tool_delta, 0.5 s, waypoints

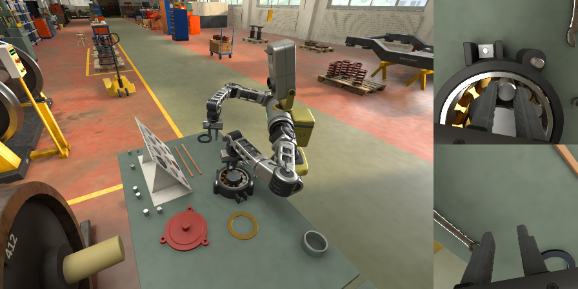R -18 650 989, 0 100 0, -100 0 8, 28. L 75 692 776, -3 98 17, 98 0 20, 21. Base. Camera 774, 0 58 82, 100 0 0

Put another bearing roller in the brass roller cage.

R500500500 L498500513500500500497 B500500500
